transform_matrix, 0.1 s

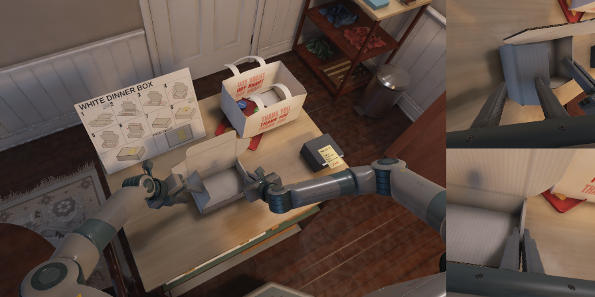R 618 -78 44, 71 -2 -71, 0 -100 2, 6. L 619 144 91, -1 -58 -82, 0 -82 58, 54. Base. Camera 225 266 1106, 44 -26 -86, -45 -89 4
right matrix: 0.706 -0.003 0.708 0.618 0.015 -1.000 -0.019 -0.078 0.708 0.025 -0.706 0.044; gripper: 0.006
left matrix: 1.000 -0.004 -0.008 0.619 -0.008 -0.816 -0.577 0.144 -0.004 0.577 -0.816 0.091; gripper: 0.054
base: 0.000 0.000 0.000

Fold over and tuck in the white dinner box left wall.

right matrix: 0.709 0.001 0.705 0.617 0.021 -1.000 -0.020 -0.078 0.705 0.029 -0.709 0.041
left matrix: 1.000 -0.004 -0.001 0.619 -0.004 -0.833 -0.553 0.124 0.001 0.553 -0.833 0.082
